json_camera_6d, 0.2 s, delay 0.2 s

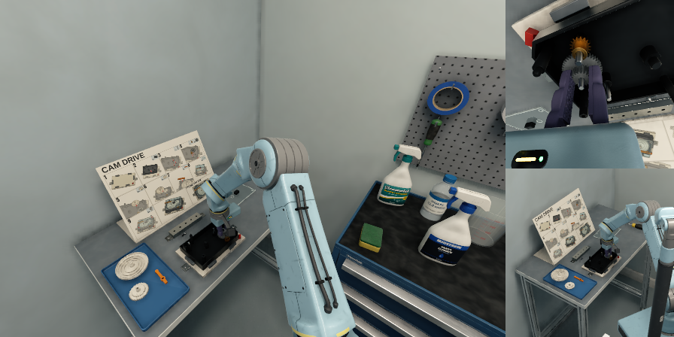R -113 229 832, 0 85 53, -74 36 -56, 18. Base. Camera 682, 0 -85 -53
{"arm": {"position": [-0.113, 0.229, 0.832], "rotation": [0.668, 0.394, -0.631, -0.744, 0.358, -0.565], "gripper": 0.018}, "base": [0.000, 0.000, 0.000]}

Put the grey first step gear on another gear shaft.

{"arm": {"position": [-0.113, 0.231, 0.833], "rotation": [0.668, 0.395, -0.630, -0.744, 0.358, -0.564], "gripper": 0.033}, "base": [0.000, 0.000, 0.000]}
